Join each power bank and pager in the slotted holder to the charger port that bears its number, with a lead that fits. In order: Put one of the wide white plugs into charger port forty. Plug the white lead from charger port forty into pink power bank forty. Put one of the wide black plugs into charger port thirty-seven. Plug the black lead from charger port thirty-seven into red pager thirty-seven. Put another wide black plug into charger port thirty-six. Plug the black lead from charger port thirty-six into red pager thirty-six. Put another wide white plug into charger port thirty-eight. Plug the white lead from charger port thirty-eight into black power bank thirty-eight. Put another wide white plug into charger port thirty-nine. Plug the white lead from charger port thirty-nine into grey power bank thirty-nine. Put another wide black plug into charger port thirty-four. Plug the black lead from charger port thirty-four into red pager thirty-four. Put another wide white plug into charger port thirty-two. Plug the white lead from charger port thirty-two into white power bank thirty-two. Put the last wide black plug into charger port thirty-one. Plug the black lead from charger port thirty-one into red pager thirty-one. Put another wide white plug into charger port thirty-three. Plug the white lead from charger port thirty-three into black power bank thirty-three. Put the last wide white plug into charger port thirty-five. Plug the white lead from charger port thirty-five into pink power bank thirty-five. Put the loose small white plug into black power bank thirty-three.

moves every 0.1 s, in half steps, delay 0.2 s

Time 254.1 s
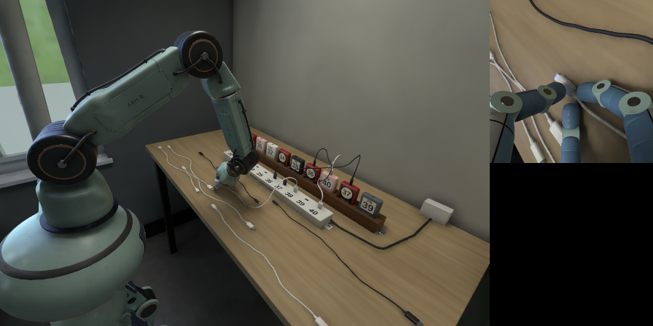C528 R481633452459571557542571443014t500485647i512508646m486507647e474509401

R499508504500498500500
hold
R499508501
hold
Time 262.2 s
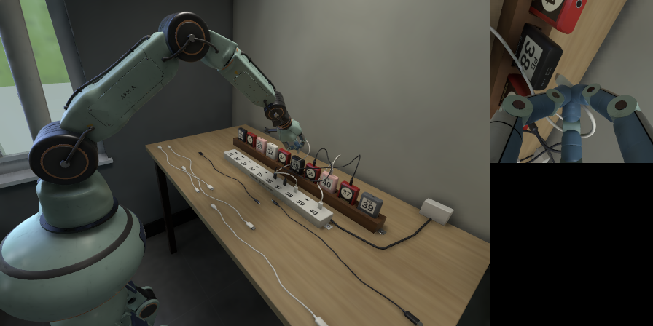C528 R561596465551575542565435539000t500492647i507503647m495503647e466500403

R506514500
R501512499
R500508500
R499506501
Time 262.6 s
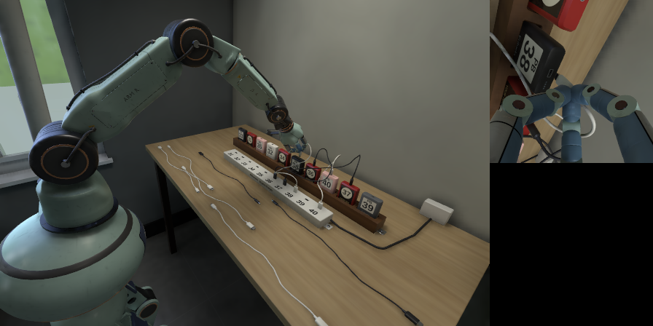C528 R563600465552575540566435537000t500492647i507503647m495503647e469504404

hold
hold
hold
R500500500
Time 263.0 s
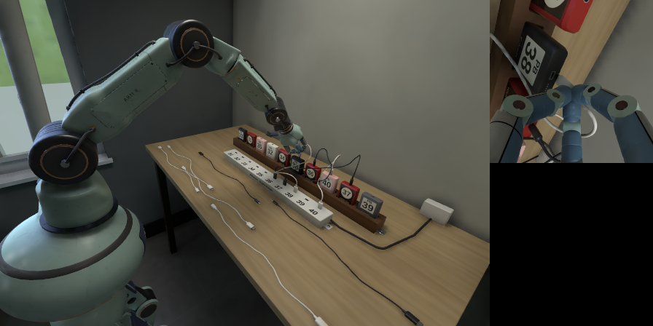C528 R563600465552575540566434537000t500493647i507503647m495504647e469504404

R499494499
R496494496
R494496494
hold
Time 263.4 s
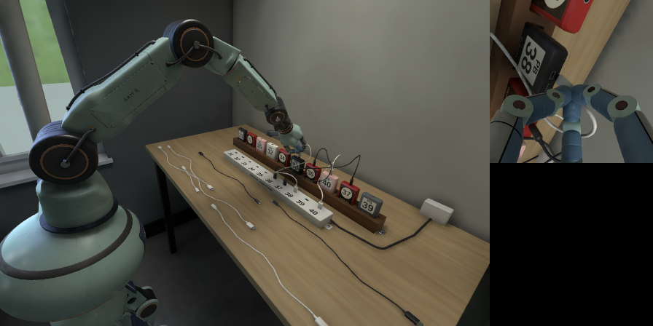C528 R563600465552575540566435537000t500493647i507503647m495504647e468504404

hold
R500500500
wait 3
R499500501
R499502501
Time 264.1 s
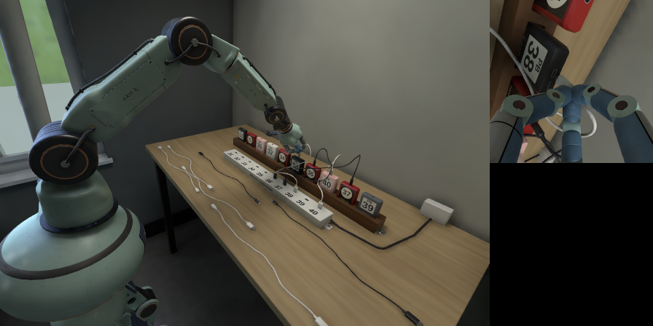C528 R562600464552575540566435537000t500493647i507503647m495504647e468503404

R499504499
R499506499
R500506500
hold
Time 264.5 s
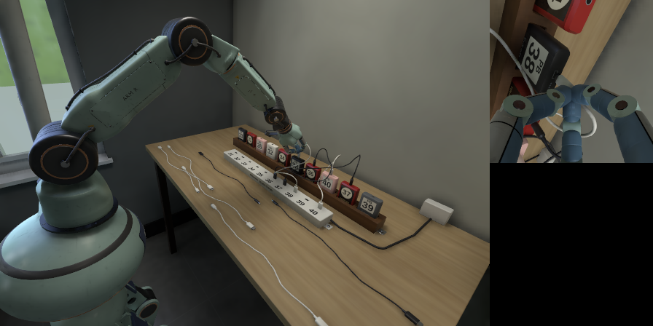C528 R562600464552575540566435537000t500493647i507503647m495504647e468503404

hold
R500502500
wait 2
R500504500
R499506499
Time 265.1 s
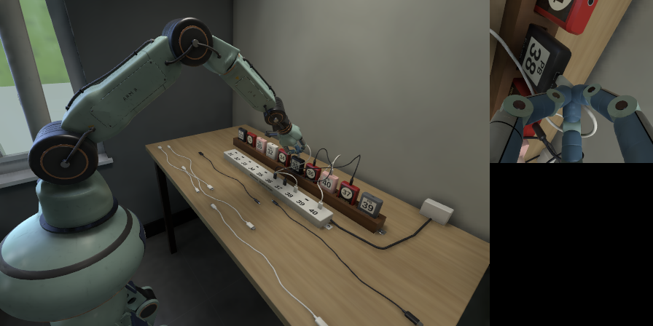C528 R562601464552575540566435537000t500493647i507503647m495504647e468503404

R499508499500502500500
R499512499
R497518497
R497522497
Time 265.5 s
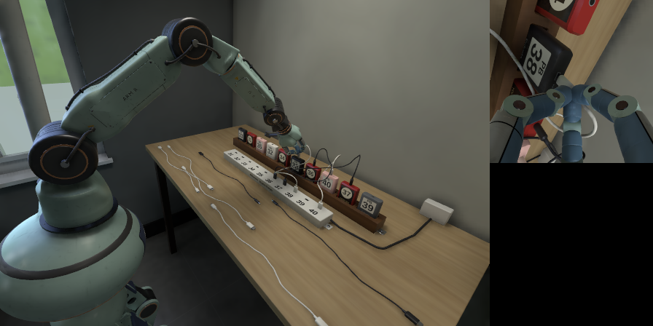C528 R562601464553575540566434536000t500493647i507504647m495504647e468503404

R500520497
R500520497
R499524496
R499526496
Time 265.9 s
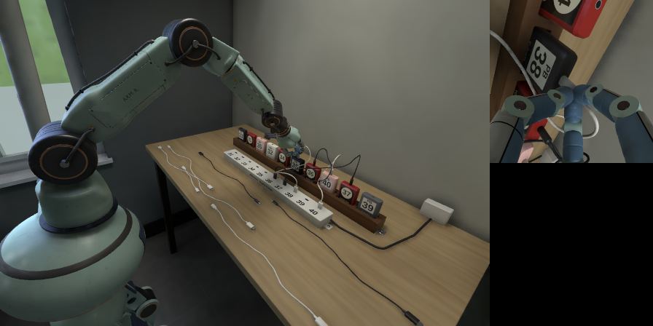C528 R561603464553574540566434536000t500494647i508506648m495506647e468503404

R499524499
R497524503
R500522503
R501522504
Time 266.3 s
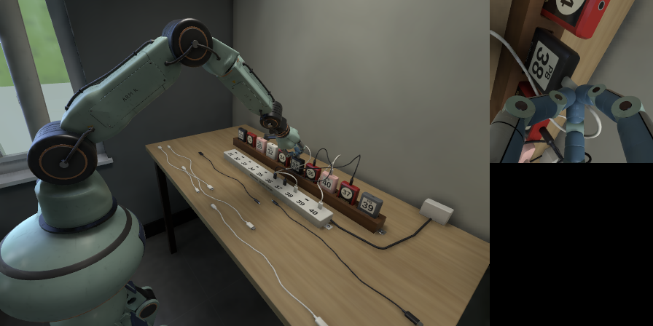C528 R561603464554574540566433535001t500496646i508508648m495508648e468504404

R503520503
R501516499
R501508499
R503498503
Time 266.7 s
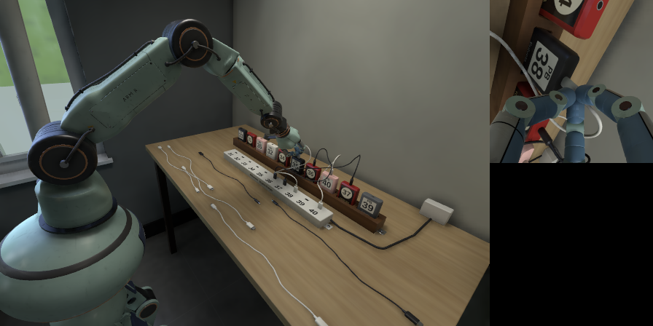C528 R561603464554574540566433535001t500496646i508508648m495508647e468504404

R503496503
R504494501
hold
hold
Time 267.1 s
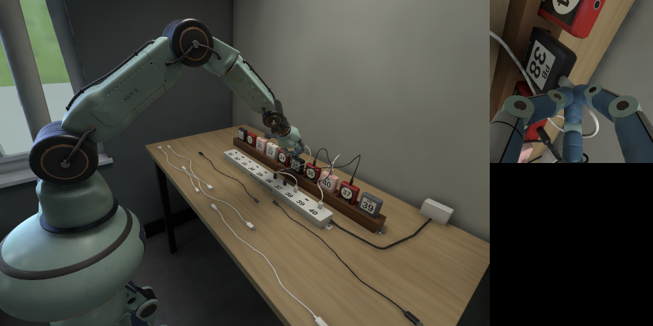C528 R562602464553575540566434536000t500494646i507504648m494505647e468503404

R499502499t500506497i489494494m509493494
R499504499t500507496i488494493m510492493
Rt500508495i487493492m511492492
Rt500505497i491495495m508494495
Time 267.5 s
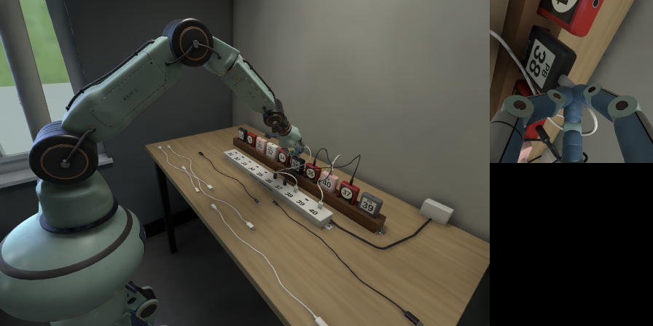C528 R562602464553575540566434536000t500494646i507504648m495505647e468503404

hold
hold
hold
hold
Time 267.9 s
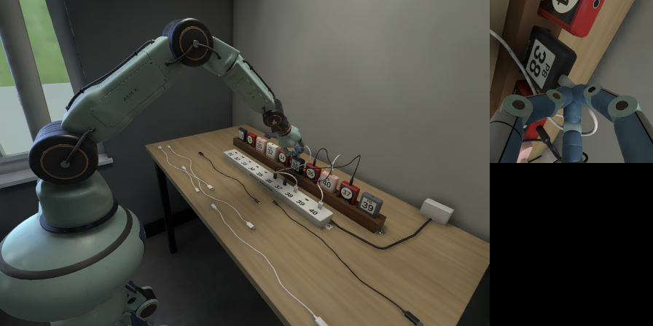C528 R562602464553575540566434536000t500494646i507504648m495504647e468503404

Rt500504498i492496495m506495496
Rt500499499i498499497m501498498
Rt500494500i504502499m495502499
Rt500492500i505504499m493503499
Ri505504500m494503500
hold
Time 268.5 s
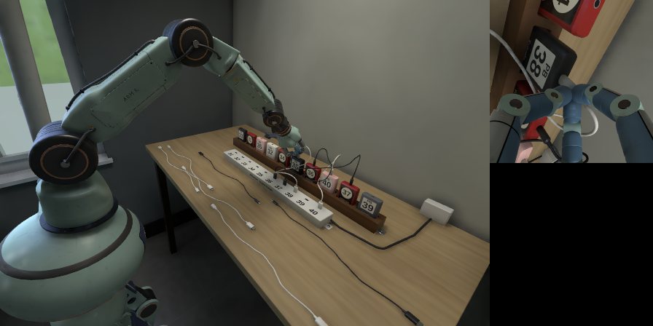C528 R562602464553575540567435536001t500491646i508504646m493505646e468503404

Rm498501501
Ri501500500
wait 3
R496496499
R491490494
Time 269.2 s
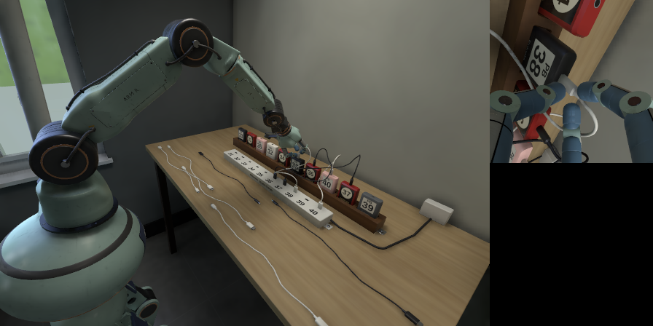C528 R562602464553575540566435536014t500485646i513508646m487508647e468503404

R487482490
R482472485
R473462479
R469456475496496501500
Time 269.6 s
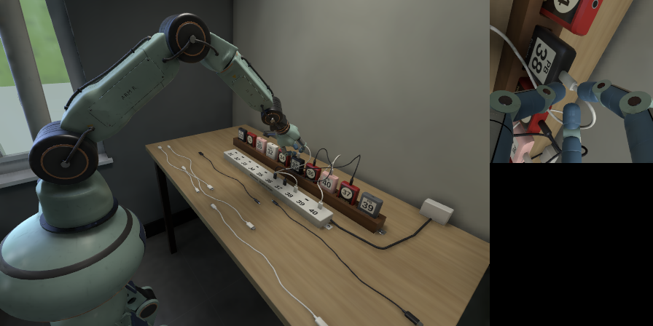C528 R560599462553575540566434536014t500485646i513508646m487508647e467501403

R467454476489488503500
R464450473480482503500
R459442468473480504500
R453442462470478504500
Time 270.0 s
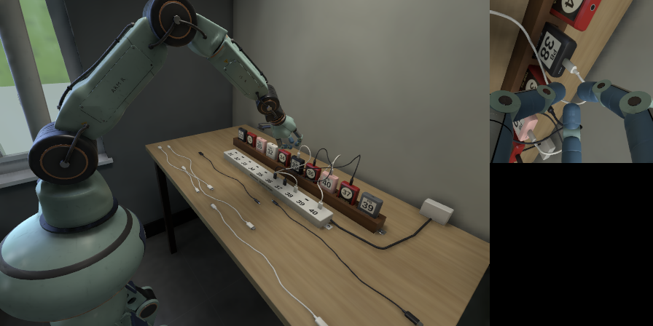C528 R553590457550578539565437543014t500485646i513508646m487508647e460492399

R449450461470476504500
R449462464470476504500
R449470464470476504500
R447474462469476506500
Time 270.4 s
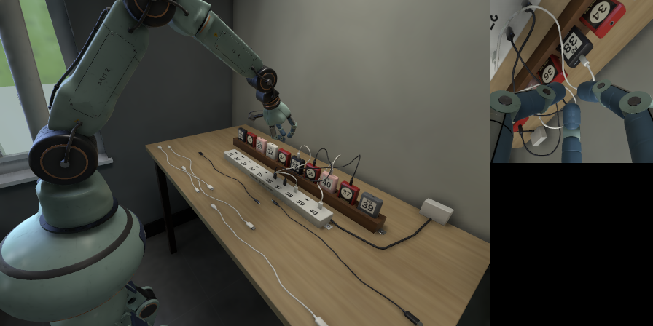C528 R542578449542586529557450565014t500485646i513507646m487508647e451483393

R446480461470476504500
R447486459470476504500
R454490455470476504500
R464498448470476504500
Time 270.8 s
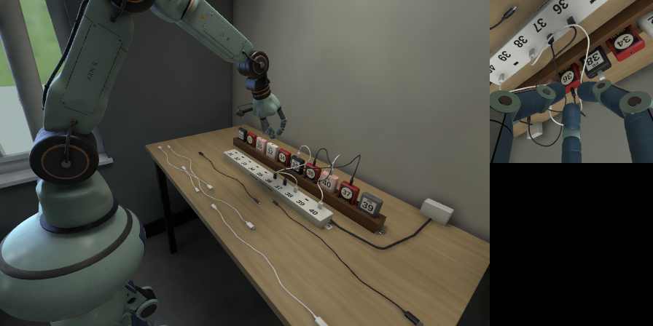C528 R531573440536592517544468584014t500485646i513507646m487508647e443478390

R474506438469478506500
R488512427470478504500
R504522414470476504500
R515528405472478506500
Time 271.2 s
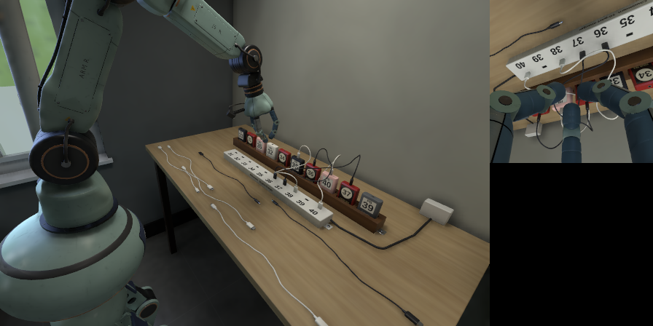C528 R523573428531595502530489595014t500485646i513507646m487508647e438475387

R521532405473478504500
R523534402472478503500
R522534401472478503500
R523532402472478503500
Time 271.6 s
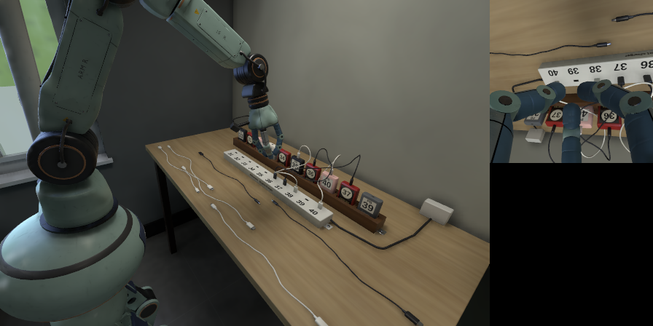C528 R526579407529595488513509599014t500485646i513508646m487508647e440475384

R522532404472478503500
R523534402472480503500
R523534405473480502500
R522534404473478502500
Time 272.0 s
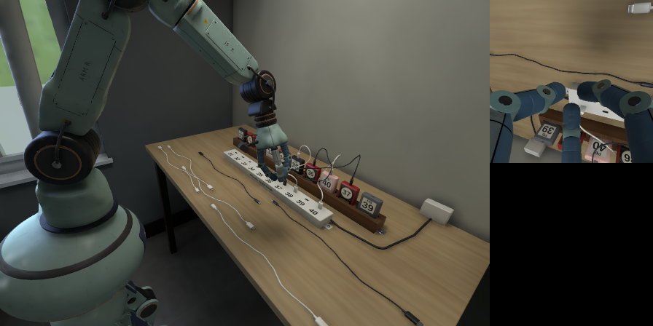C528 R532587382530591471494532595014t500485646i513508646m487508647e447477381

R523532402473478502500
R525534401472478503500
R522534404472480503500
R522540406473480502500
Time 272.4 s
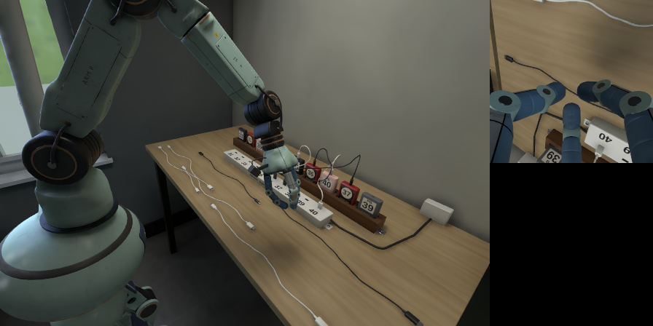C528 R537595360533585459477549584014t500485646i513508646m487508647e454481377

R521546408473478502500
R519556415476480502500
R518570425479484502500
R516582435482486502500
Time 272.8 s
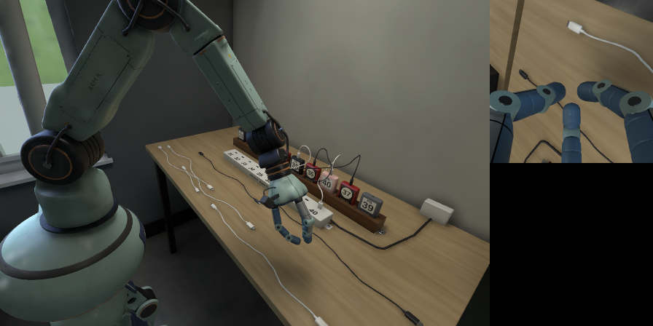C528 R541604340538577449464563569014t500485646i513508646m487508647e464487372

R515590442483486500500
R511574457487490499500
R504536482
R501508499499498499500
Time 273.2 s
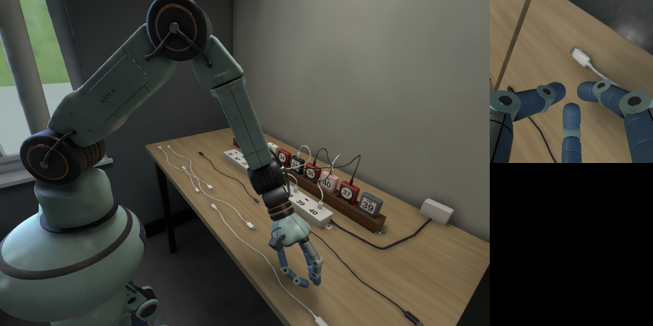C528 R544620328542572444457570558014t500485646i513508646m487508647e474497368

hold
hold
R505528475500504500500
R510552450500506500500
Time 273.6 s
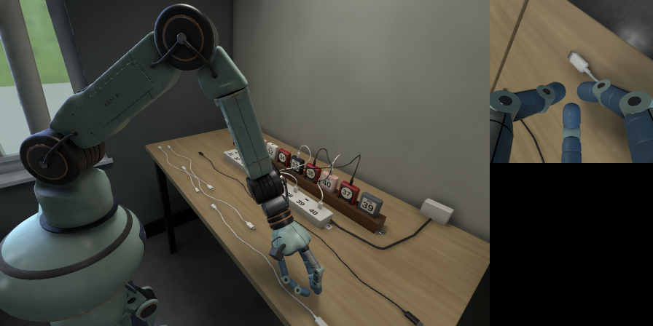C528 R544622327543571444457571556014t500485646i513508646m487508647e477501367

R508548460
R504528484
R500516497
R501512499
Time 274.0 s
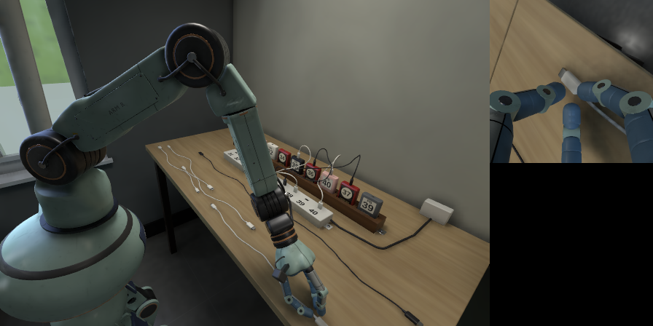C528 R546631320541571443458571557014t500485646i513508646m487508647e483508363

R501508499
R503506497
hold
R503502497
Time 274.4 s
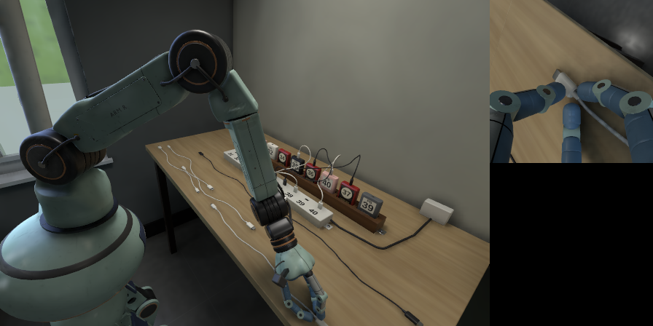C528 R546633320541571443458571557014t500485646i513508646m487507647e484510363

Rm499501500
R503502497
R503504497
R501506499i500501501
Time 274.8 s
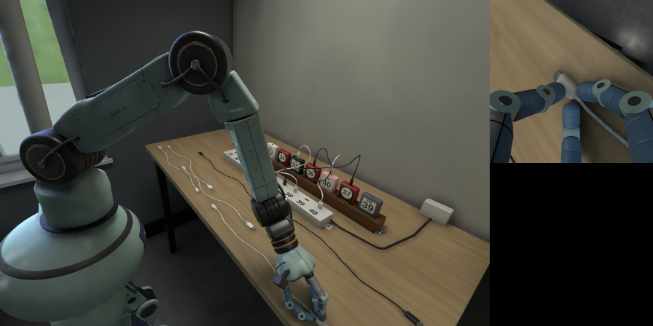C528 R546633319541571443458571557013t500485646i513507646m488507646e484510362

hold
R500506500
Ri500503501m498503501
hold
Rt500504500i496501501m502501501
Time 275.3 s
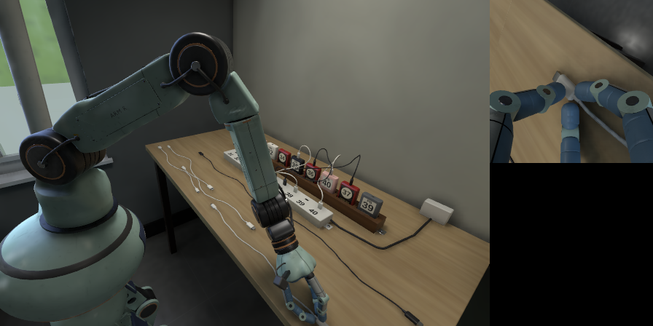C528 R547633319542571443459571557012t500485646i512505646m488506646e484511362

R500508497i496500501m503500501
R500510497t500504500i496500500
R500510497t500504500i496500500m504500501
Rt500504500i496500501m504501501
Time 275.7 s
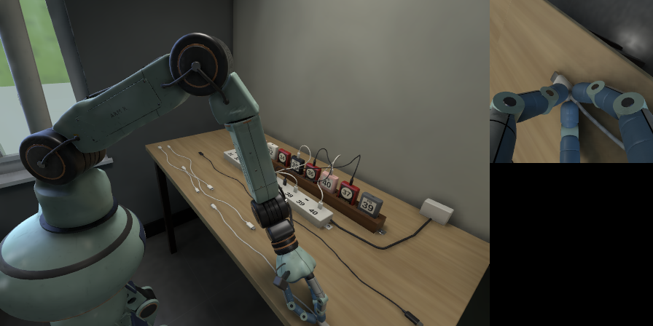C528 R547634319542571443459571557005t500489646i509503646m490503646e484511362

R500508497t500504500i498502501m502502501
Rt500502499
Rt500507496i492498496m509499496
hold
Rt500507497
R501506499
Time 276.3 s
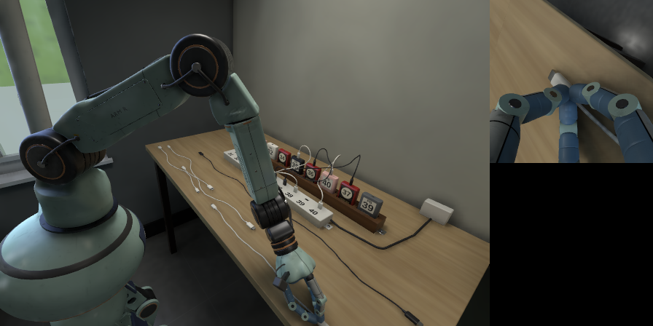C528 R546634319542570443459571557001t500491647i507501646m491501646e484511362

R501500499
R500492497
R499484499
R500476500
R501466501
